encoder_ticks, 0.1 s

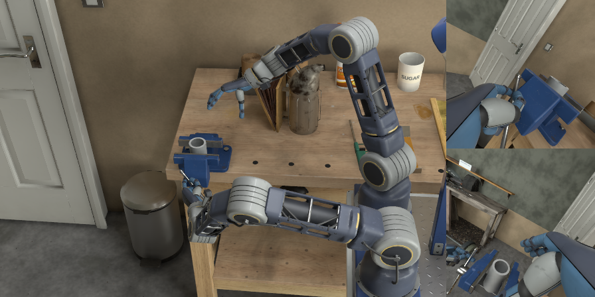R joints 43 19 4 111 77 46 -86, 676 -324 1138, 26 40 -88, 96 -7 26, 81, tips 13 -11 103, 18 89 104, 3 90 105, -11 90 102. L joints 4 67 25 90 102 53 -74, 743 -192 958, -33 -94 -12, -94 33 6, 0, tips 28 -66 80, 14 -96 100, 4 -34 54, -8 -32 49. Torso joints 577. Camera 385 1241 2328, 15 -75 -64, -99 -14 -6
2540,2261,2096,3309,2929,2575,1064,81,13,-11,103,18,89,104,3,90,105,-11,90,102,2098,2809,2336,3072,3204,2648,1209,0,28,-66,80,14,-96,100,4,-34,54,-8,-32,49,577

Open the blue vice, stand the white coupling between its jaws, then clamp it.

2541,2262,2096,3311,2931,2574,1061,81,13,-11,103,18,89,104,3,90,105,-11,90,102,2107,2781,2344,3204,3280,2676,1078,0,28,-66,80,23,-94,102,4,-34,54,-8,-32,49,578
